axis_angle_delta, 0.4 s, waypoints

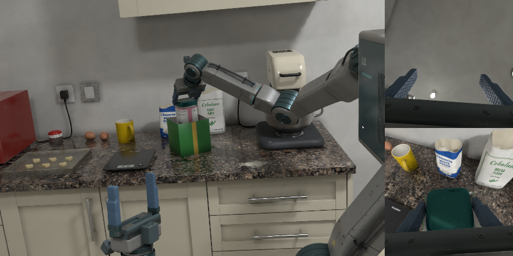R 628 -814 207, 31 -64 -70, -90 -44 1, 81. L 652 112 225, -1 -15 99, 44 89 14, 110. Camera 442 962 560, 9 -96 -25, -99 -7 -8

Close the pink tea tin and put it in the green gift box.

right position: 0.0 0.1 -7.4; gripper: 7.1
left position: 0.0 0.0 0.0; rotation: -0.61 -0.62 -0.49 0.1
